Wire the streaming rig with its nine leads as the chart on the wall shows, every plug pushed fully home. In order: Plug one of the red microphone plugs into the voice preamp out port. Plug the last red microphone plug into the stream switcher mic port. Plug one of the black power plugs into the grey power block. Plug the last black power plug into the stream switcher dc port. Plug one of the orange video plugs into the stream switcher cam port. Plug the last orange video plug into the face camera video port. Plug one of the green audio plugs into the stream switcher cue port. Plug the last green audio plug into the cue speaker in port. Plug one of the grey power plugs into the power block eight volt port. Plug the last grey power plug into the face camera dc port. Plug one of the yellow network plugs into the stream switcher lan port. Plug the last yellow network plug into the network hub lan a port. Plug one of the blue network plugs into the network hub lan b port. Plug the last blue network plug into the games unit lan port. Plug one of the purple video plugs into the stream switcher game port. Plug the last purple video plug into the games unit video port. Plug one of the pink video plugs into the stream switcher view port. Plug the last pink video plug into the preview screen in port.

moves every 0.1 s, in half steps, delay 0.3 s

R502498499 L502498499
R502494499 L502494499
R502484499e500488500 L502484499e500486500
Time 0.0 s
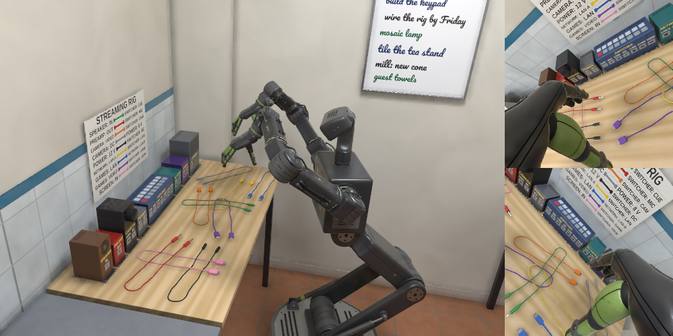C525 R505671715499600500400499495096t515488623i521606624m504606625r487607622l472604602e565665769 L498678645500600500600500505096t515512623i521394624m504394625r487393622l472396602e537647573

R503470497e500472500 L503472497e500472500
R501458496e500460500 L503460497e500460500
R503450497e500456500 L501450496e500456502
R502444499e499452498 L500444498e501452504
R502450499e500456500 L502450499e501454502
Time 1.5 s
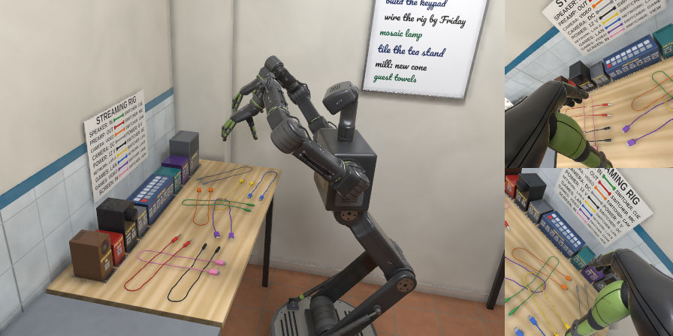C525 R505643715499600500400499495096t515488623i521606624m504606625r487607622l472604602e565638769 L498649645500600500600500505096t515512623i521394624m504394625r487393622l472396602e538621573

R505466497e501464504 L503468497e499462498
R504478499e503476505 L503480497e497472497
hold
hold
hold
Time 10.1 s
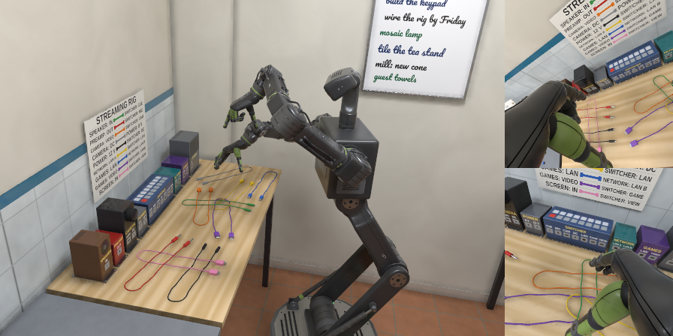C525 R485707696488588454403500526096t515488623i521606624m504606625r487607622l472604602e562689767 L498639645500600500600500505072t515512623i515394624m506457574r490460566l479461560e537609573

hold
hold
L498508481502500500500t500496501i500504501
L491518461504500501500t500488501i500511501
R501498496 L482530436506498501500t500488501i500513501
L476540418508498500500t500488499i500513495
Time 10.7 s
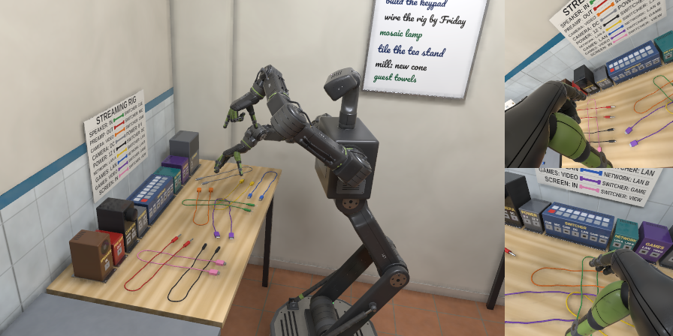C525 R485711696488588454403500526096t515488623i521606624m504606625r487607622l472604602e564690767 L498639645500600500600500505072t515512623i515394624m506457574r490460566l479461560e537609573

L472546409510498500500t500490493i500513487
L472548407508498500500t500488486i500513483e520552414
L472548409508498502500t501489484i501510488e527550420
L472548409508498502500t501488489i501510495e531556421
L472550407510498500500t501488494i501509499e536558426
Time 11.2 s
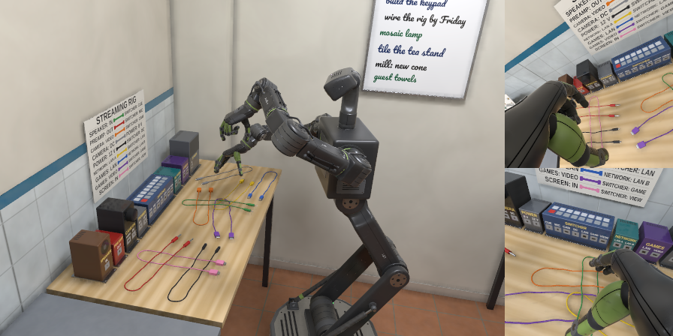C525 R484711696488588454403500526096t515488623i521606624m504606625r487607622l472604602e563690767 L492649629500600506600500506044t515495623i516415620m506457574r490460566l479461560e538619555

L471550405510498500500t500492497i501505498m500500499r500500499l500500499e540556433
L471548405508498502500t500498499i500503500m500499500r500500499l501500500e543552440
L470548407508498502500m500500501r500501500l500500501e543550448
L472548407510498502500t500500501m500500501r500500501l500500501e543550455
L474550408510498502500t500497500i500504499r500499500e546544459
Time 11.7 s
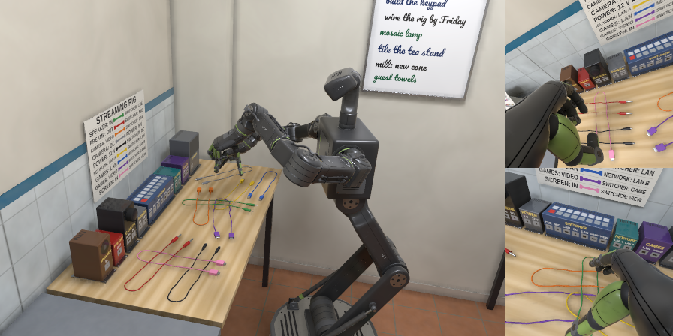C525 R485711696488588454403500526096t515488623i521606624m504606625r487607622l472604602e564690767 L484662604499599514600500508018t517477606i517431607m506457574r490460566l479461559e547633535

L486554409510498502500t501486496i502513494m500500497r500499498l500500498
L498558409508496500500t501498500i500499500m500500499r500500499l500500499
L516560413508494500500t500502501r500501501
L529562420508494502500m500500502l500500501
L544564426508494502500m500500501r500500501
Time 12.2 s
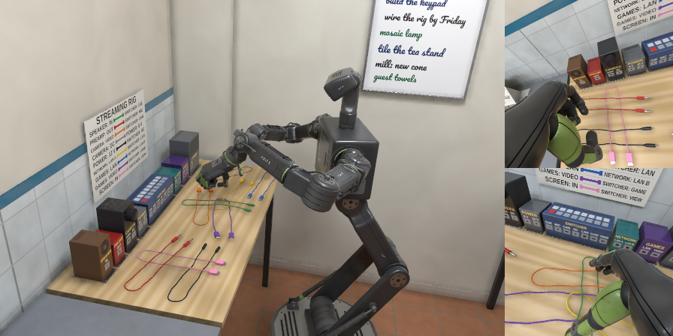C525 R485711695488588454403500526096t515488623i521606624m504606625r487607622l472604602e564690767 L477677580498597522600500509011t517473606i518436606m506457574r490459566l479461560e560646522

L551564430508494502500t500501500
L555564433508494502500
L557564433508494502500
L557564433508494502500
L557566433508494502500
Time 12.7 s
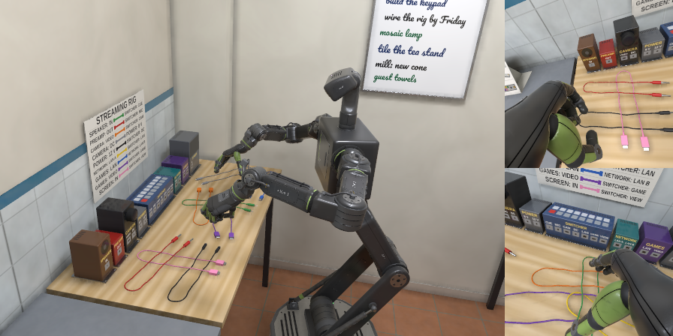C525 R485711695488588454403500526096t515488623i521606624m504606625r487607622l472604602e564690767 L485694559496596529599500515016t517475607i517431608m506457574r490460566l478461560e580655514

L557566433508494502500
L552560436508494502500
L534536461
hold
hold
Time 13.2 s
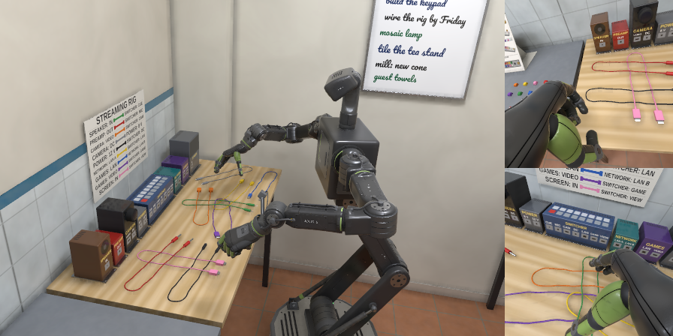C525 R485711695488588454403500526096t515488623i521606624m504606625r487607622l472604602e563690767 L500712541492593536598500520016t517475606i517431608m506457574r490460566l478461560e601657512

hold
hold
hold
L503494503
hold
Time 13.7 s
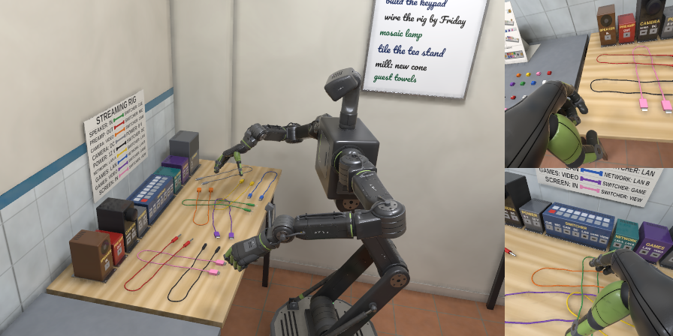C525 R485711695488588454403500526096t515488623i521606624m504606625r487607622l472604602e563690767 L504717536491592538598500521016t517475606i517431608m506457574r490460566l478461560e606657512

hold
hold
hold
Re502500500 Le500510500
hold
Le501512502
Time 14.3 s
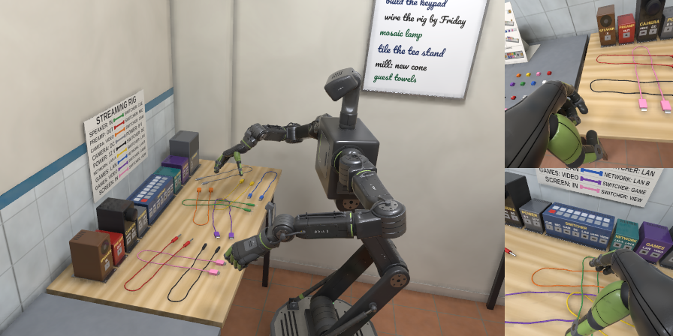C525 R485711695488588454403500526096t515488623i521606624m504606625r487607622l472604602e563690767 L504716536491592538598500521016t517475606i517431608m506457574r490460566l478461560e606657512

hold
Re499502498 Le502516500
hold
Le501514502
Le503518503
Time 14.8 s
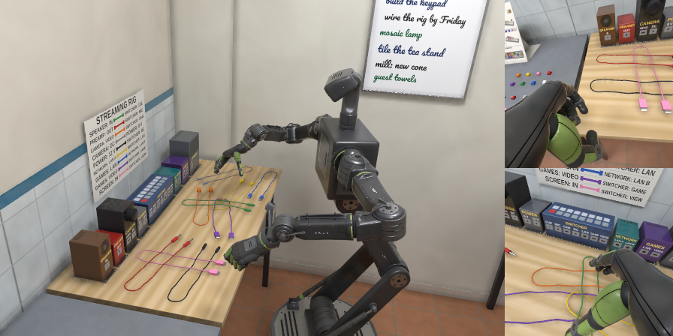C525 R485711695488588454403500526096t515488623i521606624m504606625r487607622l472604602e563691767 L504716536491592538598500521016t517475606i517431608m506457574r490460566l478461560e606659513

L502496500e503520503
Le503520503
Le503522503
Le503522503
Le501528504
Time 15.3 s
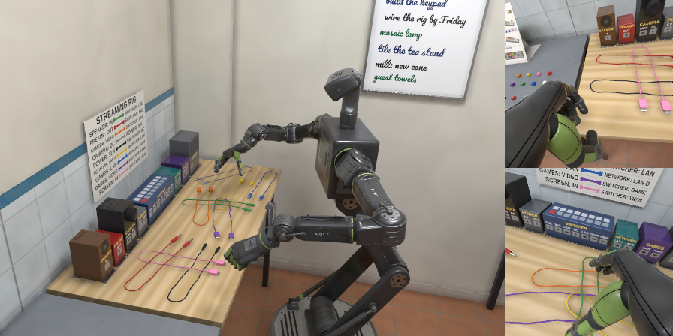C525 R485710695488588454403500526096t515488623i521606624m504606625r487607622l472604602e563691767 L504716536491592538598500521016t517475606i517431608m506457574r490460566l478461560e607664513

Le501528504
hold
hold
hold
L505502497
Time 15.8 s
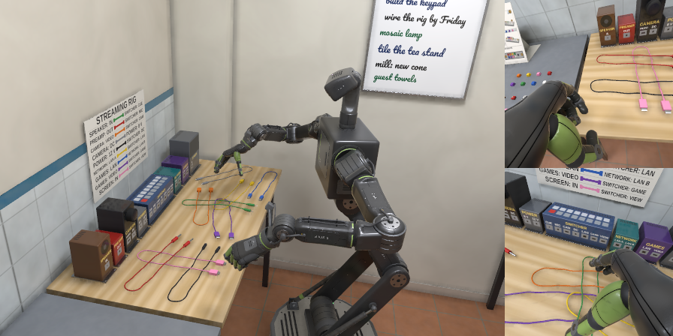C525 R485711695488588454403500526096t515488623i521606624m504606625r487607622l472604602e563691767 L504716536491592538598500521016t517475606i517431608m506457574r490460566l478461560e608670514

L525526473504498501500e527512506
L545550447506496501500e547514511
L557564433508494502500e551508512
L557564433508494502500e543498510
L554562436508494502500e533494508
L546554443506494501500e518488502
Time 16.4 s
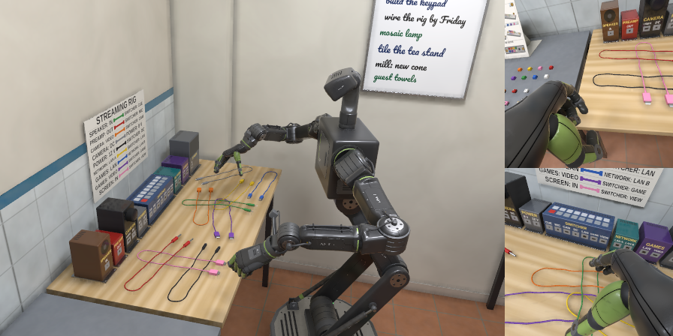C525 R484711695488588454403500526096t515488623i521606624m504606625r487607622l472604602e563691767 L509722531491591540597500523016t517475606i517431608m506457574r490460566l478461560e613673515

L537542457504496501500
L525528471502498500500
L513512487
hold
hold
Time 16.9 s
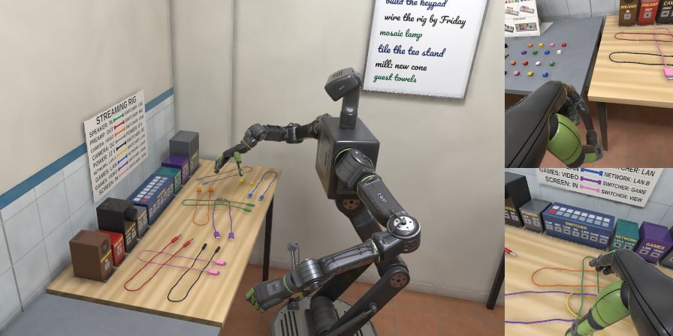C525 R485711695488588454403500526096t515488623i521606624m504606625r487607622l472604602e563691767 L522738515487588545596500528016t517475606i517431608m506457574r490460566l478461560e620672517

hold
B500500497
B501499489
B503499478
L500498502 B504498466
B505497455
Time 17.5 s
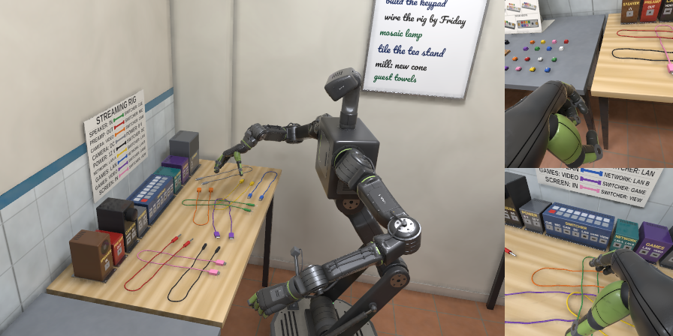C525 R485710696488588454404500526096t515488623i521606624m504606625r487607622l472604602e564691767 L523739513487588545596500528016t517475606i517431608m506457574r490460566l478461560e621673517

B507496446
B508496438
B508495431
B508495425
B509495422
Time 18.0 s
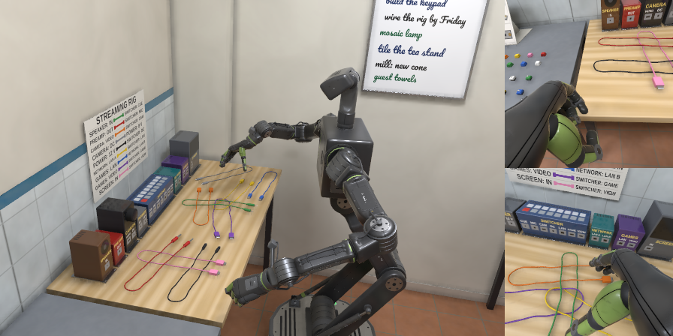C525 R490710713481588456408500539096t515488623i521606624m504606625r487607622l472604602e578691773 L503739527493588547599500514016t517475606i517431608m506457574r490460566l478461560e600673518

B510495421
B510495421
B509495424
B508495428
B507495434
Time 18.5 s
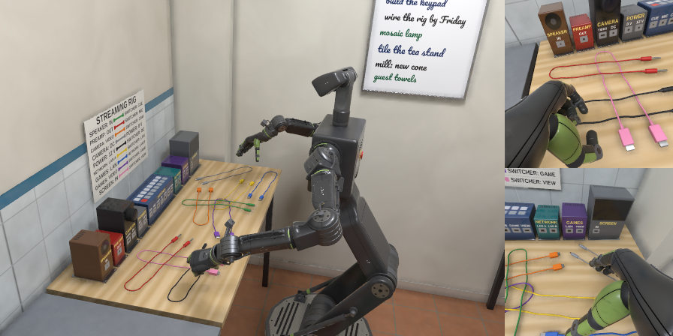C525 R508710744470588463422500563096t515488623i521606624m504606625r487607622l472604602e609691778 L469739562506588547599500487016t517475606i517431608m506457574r490460566l478461560e560673526

B507496441
B506497451
B505498461
B503498472
B502499484
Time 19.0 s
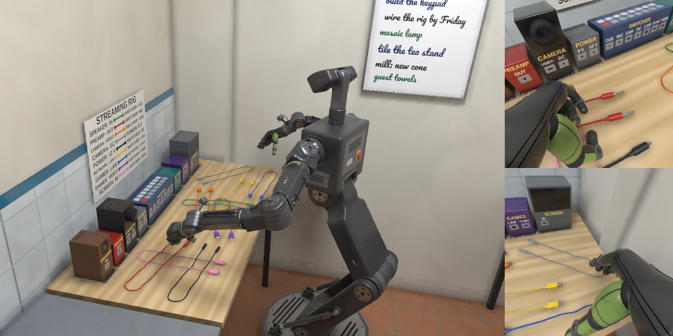C525 R532711769462588472441500581096t515488623i521606624m504606625r487607622l472604602e638691775 L448739602518588543592500462016t517475606i517431608m506457574r490460566l478461560e527673544

hold
hold
hold
hold
hold
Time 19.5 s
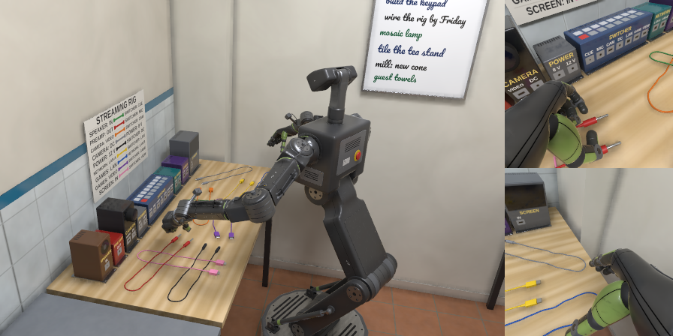C525 R542711775459588475448500586096t515488623i521606624m504606625r487607622l472604602e648691772 L443739617522588541589500454016t517475606i517431608m506457574r490460566l478461560e516673553

hold
Le504512501
Le512532503
Le516540504
Le515542506
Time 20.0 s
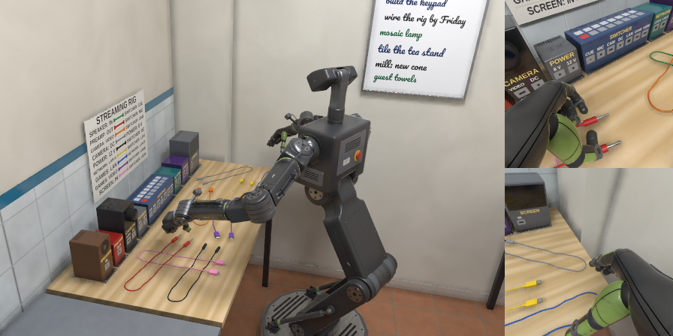C525 R541711775459588475448500586096t515488623i521606624m504606625r487607622l472604602e648691772 L443739617522588542589500454016t517475606i517431608m506457574r490460566l478461560e517673552

L502498499e517546508
Le516548512
L498504501t500498499i500502499e509542514
L491516504500498500500t501494498i501506498m500500498r500500498l501500498e501542521
L483528502500498502500t500497499i500502499m500499500r500500499l501500500e505578542
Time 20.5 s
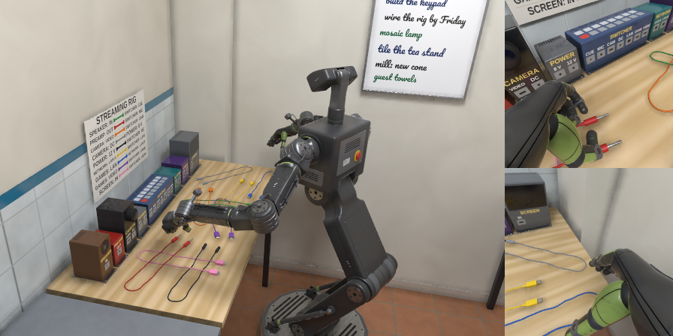C525 R541711775459588475448500586096t515488623i521606624m504606625r487607622l472604602e648691772 L443740617522588542589500454016t517475606i517431608m506457574r490460566l478461560e520683554

L479536503500498502500t501493498i501506498m500500498r500500498l501500498e507608567
L477542509500496500500t500503501i500498501m500500501r500500501l500500501e499598574
L479542510e493570566
L482540508e491548555
L488534506e494534542
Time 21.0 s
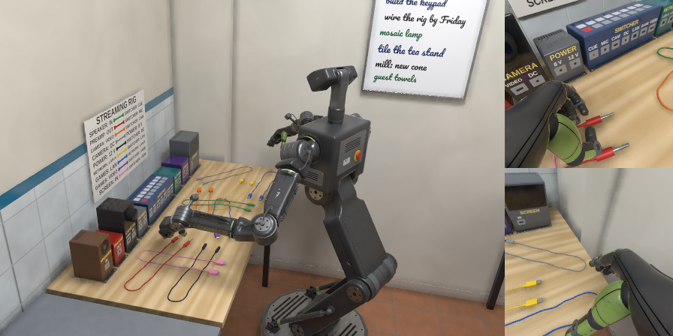C525 R541711775459588475448500586096t515488623i521606624m504606625r487607622l472604602e648691772 L439746618521588542589500455007t518469605i518436606m506456573r490460565l479461558e522702563

L495528503500498502500e498520526
L498516500e502510511
L500506498e501504502
Le502502500
hold
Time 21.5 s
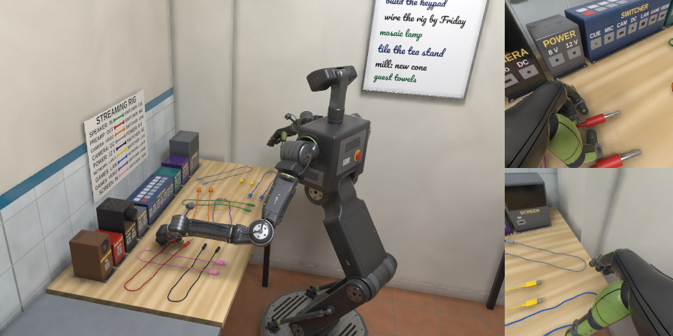C525 R541710775459588475448500586096t515488623i521606624m504606625r487607622l472604602e648691772 L435756620521588543590500456014t518473606i518433607m506457574r490460566l479461559e520714577

hold
hold
hold
hold
hold
hold
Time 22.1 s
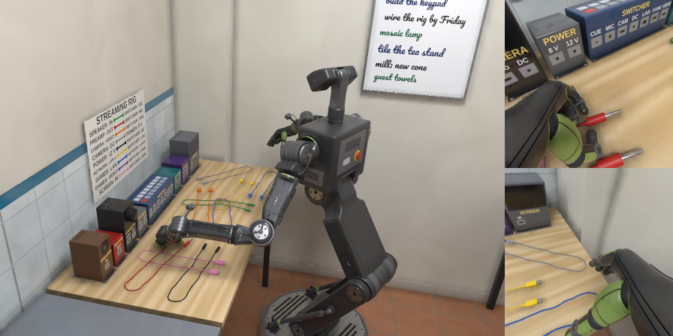C525 R541711775459588475448500586096t515488623i521606624m504606625r487607622l472604602e648691772 L435757620520588543590501456014t518473606i518433607m506457574r490460566l479461559e521715577

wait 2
L502482499
L502466499e496482481
L502452500e495470468
L501444502e492464463
L502440500e492462465
L502438500e492464472
L502438500e490462473
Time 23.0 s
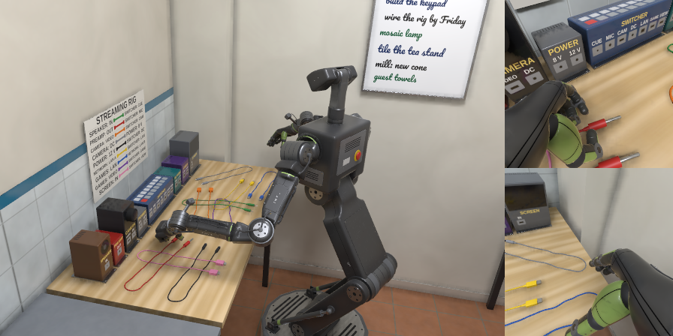C525 R541711775459588475448500586096t515488623i521606624m504606625r487607622l472604602e648691772 L435750619520588542590501456014t518473606i518433607m506457574r490460566l479461559e520711573

L502442500e490458471
L501452502e490456471
L501464502e491460477
L502480500e495476487
L502490500e497492495
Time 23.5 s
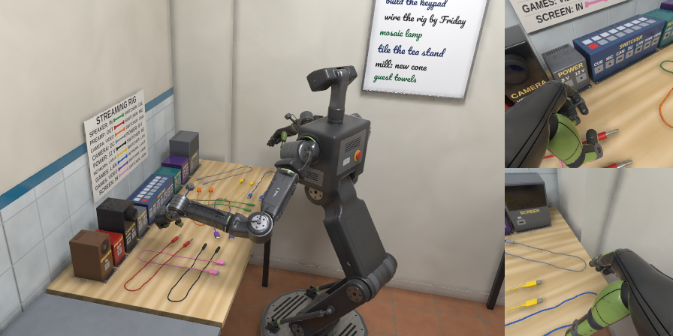C525 R541711775459588475448500586096t515488623i521606624m504606625r487607622l472604602e648691772 L435734619520588542590501457014t518473606i518433607m506457574r490460566l479461559e518701565

Le498500500
hold
hold
L502498499
L501498494498500500500
L503498488497498497500
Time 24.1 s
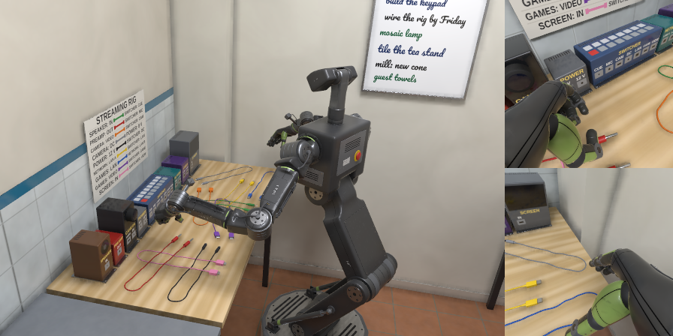C525 R541710775459588475448500586096t515488623i521606624m504606625r487607622l472604602e648691772 L435731620520588543590501457014t518473606i518433607m506457574r490460566l479461559e517695562

L502496482495498497500
L502496476492498498500
L500494471490496498500
L501492467491496496500e501476486
L502490464489496495500e500470484
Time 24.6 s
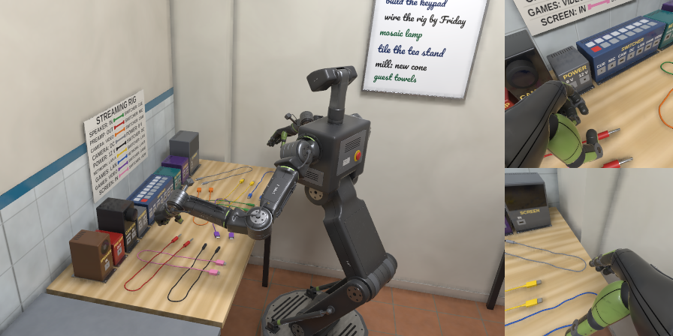C525 R541711775459588475448500586096t515488623i521606624m504606625r487607622l472604602e648691772 L435731617521589540591498458014t518473606i518433607m506457574r490460566l479461559e517694561

L503490460487494495500e499470485
L502488457485494494500e499468485
L502484457483494494500e495464487
L502480457481494494500e495460487
L500478457481494494500e493458488
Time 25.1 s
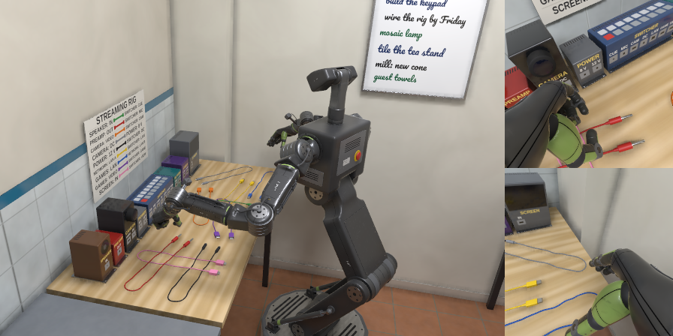C525 R541710775459588475448500586096t515488623i521606624m504606625r487607622l472604602e648691772 L436729606523592532592490463014t518473606i518433607m506457574r490460566l479461559e517688557

L499476459481494492500e488456491
L498474465479494491500e487454493
L497472470479496493500e480452497
L495470476479496493500e482454500
L493468484479498495500e479454503
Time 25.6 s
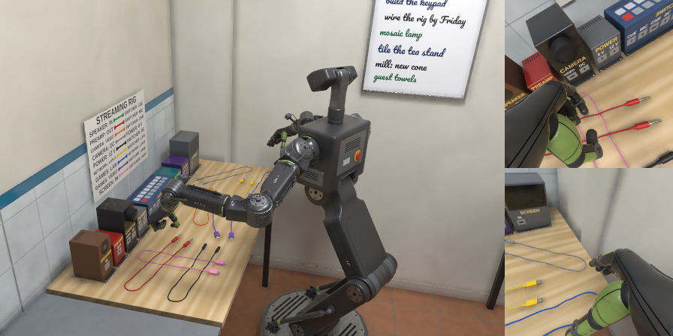C525 R541711775459588475448500586096t515488623i521606624m504606625r487607622l472604602e648691772 L435724594528594518593478471014t518473606i518433607m506457574r490460566l479461559e516678554

L491466494481500495500e476454507
L489466504482502498500e473458510
L486466515484504500500e472466514
L483464529487508501500e469470518
L480464541491512504500e467472519
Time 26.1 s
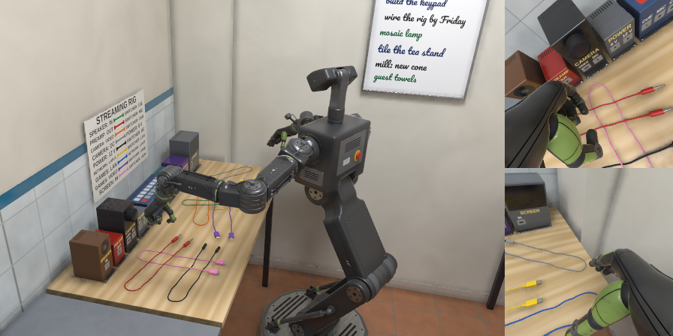C525 R541711775459588475448500586096t515488623i521606624m504606625r487607622l472604602e648691772 L433717589532595501592469478014t518473606i518433607m506457574r490460566l479461559e511666554

Re500502500 L482470551495516505500e470476522
L483472564496520507500e470484524
L486476571498522508500e469490526
L488478577503522507500
L494488581505522505500
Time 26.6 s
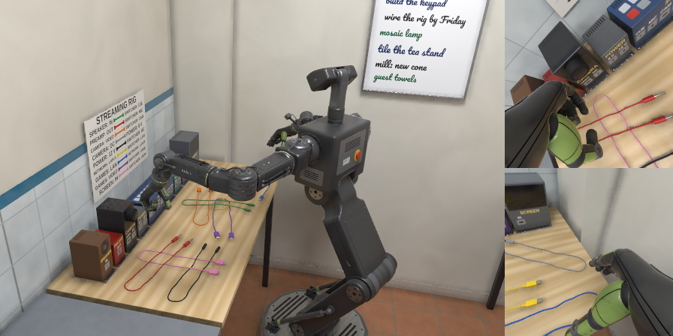C525 R541711775459588475448500586096t515488623i521606624m504606625r487607622l472604602e648691772 L428709598529595489591469471014t518473606i518433607m506457574r490460566l479461559e503658559

L498494582507522504500e473506527
L504500581510522502500e474508525
Re498504500 L510506580512520503500e478524524
Re500500498 L514510579514520501500e480532524
L520522583517520498500e482544527
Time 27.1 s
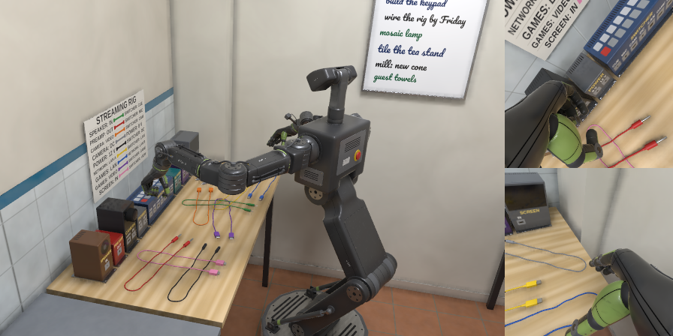C525 R541711775459588475448500586096t515488623i521606624m504606625r487607622l472604602e648691772 L424706619522597487584474452014t518473606i518433607m506457574r490460566l479461559e495656566

L524530592521522497500e481558528
L527534586524518495500e486564525
L529532568522514493500e496558516
L526524547520508494500e502550511
L521520532520506494500e507544506
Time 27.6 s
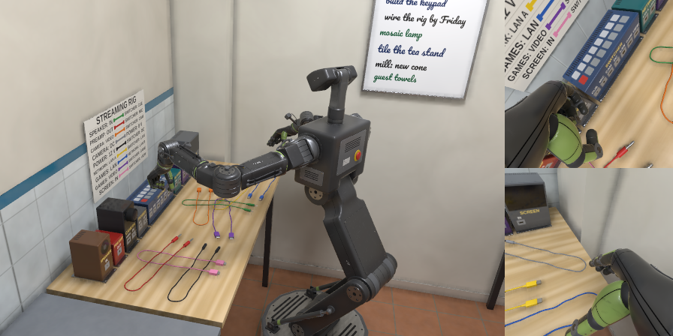C525 R541711775459588475448500586096t515488623i521606624m504606625r487607622l472604602e648691772 L427709637521598494575480437014t518473606i518433607m506457574r490460566l479461559e490662572

L522526521518504494500e512548503
L519524515518500494500e515546499
L517524506518498494500e519546496
L515522495515496495500e524544493
L515522487513494495500e527540490
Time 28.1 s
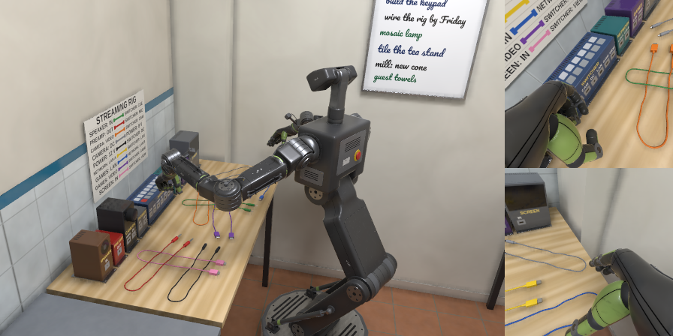C525 R541711775459588475448500586096t515488623i521606624m504606625r487607622l472604602e648691772 L433717649526596510570488429014t518473606i518433607m506457574r490460566l479461559e490676575

L513520480513492495500e529536488
L510518476513490495500e532534487
L509518469511490496500e534530485
L509518463509488498500e535526483
L508516459507488497500
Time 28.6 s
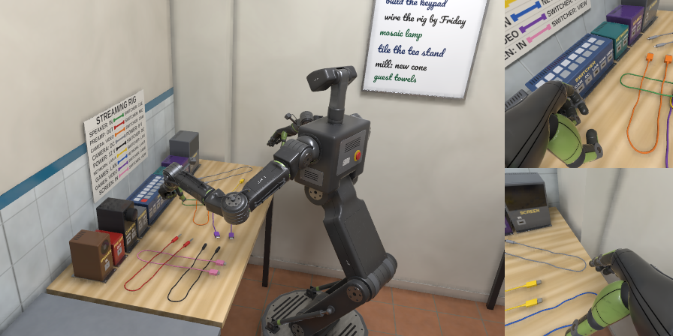C525 R541710775459588475448500586096t515488623i521606624m504606625r487607622l472604602e648691772 L437723647530592525573495432014t518473606i518433607m506457574r490460566l479461559e497687572

L506514456507488497500
L505512454504488499500
L507510452502488500500
L507508452502488500500e531506481
L506506454502490500500e529504482
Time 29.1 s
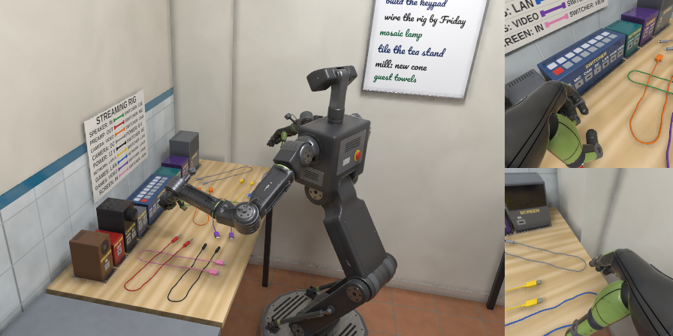C525 R541711775459588475448500586096t515488623i521606624m504606625r487607622l472604602e648691772 L438728637529589536580498440014t518473606i518433607m506457574r490460566l479461559e507694568

L506504458502490500500e526502485
L505504462500490500500e524502487
L504502464500492500500e521500488
L505502468500494500500e519500490
L506500475500494500500e517498490
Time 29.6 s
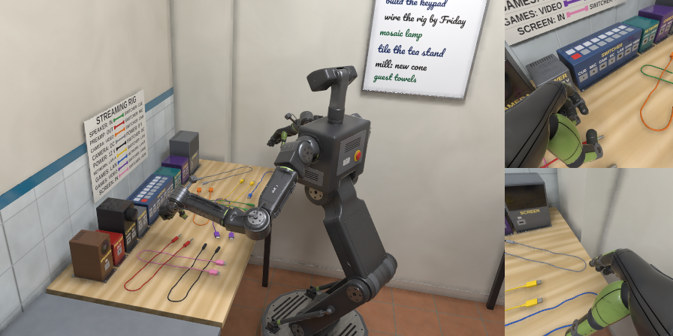C525 R541710775459588475448500586096t515488623i521606624m504606625r487607622l472604602e648691772 L439730625525588541586500449014t518473606i518433607m506457574r490460566l479461559e515696563

L505500481
L503498486500496502500
L502498490
hold
hold
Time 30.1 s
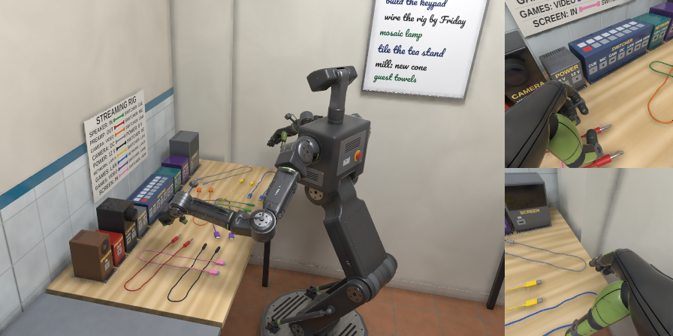C525 R541711775459588475448500586096t515488623i521606624m504606625r487607622l472604602e648691772 L440731618522588542588500453014t518473606i518433607m506457574r490460566l479461559e520696560

L502514500t499501500i499498500
L501532502
L501550502
L500556500498500500500
L500550500
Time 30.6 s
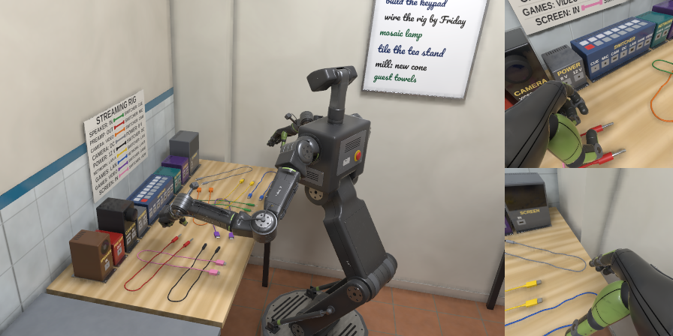C525 R541710775459588475448500586096t515488623i521606624m504606625r487607622l472604602e648691772 L440733617521588542589500454015t517474606i517432607m506457574r490460566l479461559e521697560

L500536500500500500500
L502518500
hold
hold
hold
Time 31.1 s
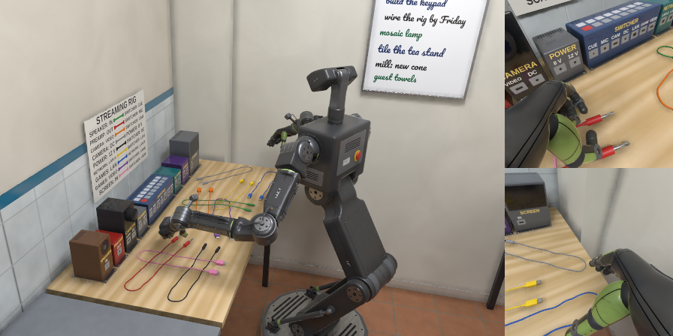C525 R541711775459588475448500586096t515488623i521606624m504606625r487607622l472604602e648691772 L439746617522588542589500454015t517474606i517431607m506457574r490460566l479461560e522701563

L495510505500498500500t500498500i500502500
L488522509t501493498i501507498m500500498r500500498l500500498
L485530513500498500500t501497499i501503499m500500499r500500499l500500499
L484532515t501491497i501508497m500500498r500500498l500499498
L489532512500498502500t500503502i499497502m500500502r500500501l500500501
L492528506t500504502
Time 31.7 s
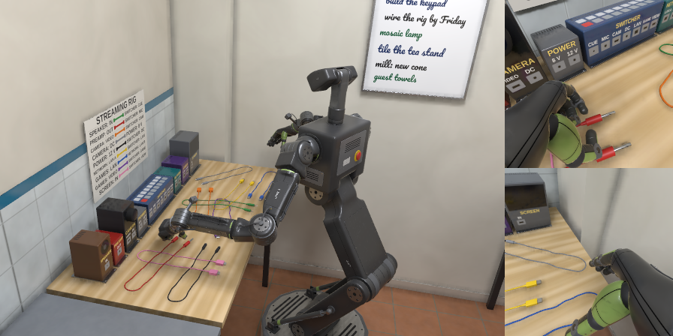C525 R542710775459588475448500586096t515488623i521606624m504606625r487607622l472604602e648691772 L438749618522588542589499455012t517472606i517434607m506457573r490460566l479461559e521703565

L498524501i499495502
L500520500
L502512500
hold
hold
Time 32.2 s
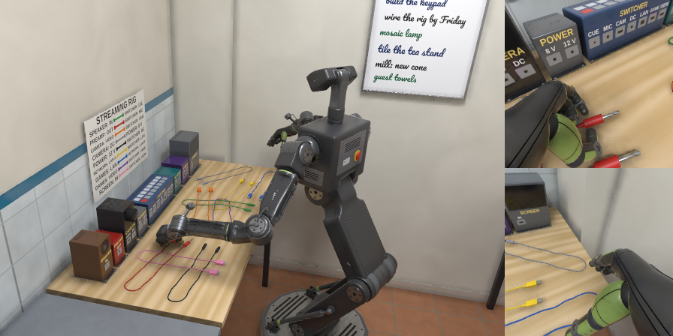C525 R541711775459588475448500586096t515488623i521606624m504606625r487607622l472604602e648691772 L435757620521588542590500456012t517472606i517433608m506457574r490460566l478461559e518706569

hold
Lt499501501
hold
hold
Lt498501501
